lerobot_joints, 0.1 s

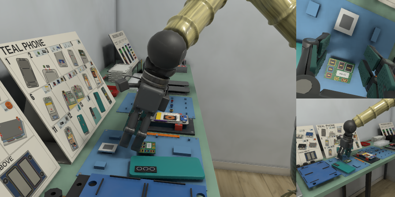R joints 134 -13 64 93 -61 -52 67, 586 387 42, 28 14 -95, 43 -90 0, 64. Torso joints 442. Camera 309 859 338, 42 -84 -34, -89 -46 4
{"j1.pos": 134.3, "j2.pos": -13.4, "j3.pos": 64.3, "j4.pos": 92.9, "j5.pos": -60.6, "j6.pos": -51.9, "j7.pos": 67.2, "grip.pos": 57, "t1.pos": 441.8}

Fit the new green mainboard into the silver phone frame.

{"j1.pos": 134.2, "j2.pos": -13.4, "j3.pos": 64.2, "j4.pos": 92.9, "j5.pos": -60.6, "j6.pos": -51.8, "j7.pos": 67.2, "grip.pos": 57, "t1.pos": 441.8}
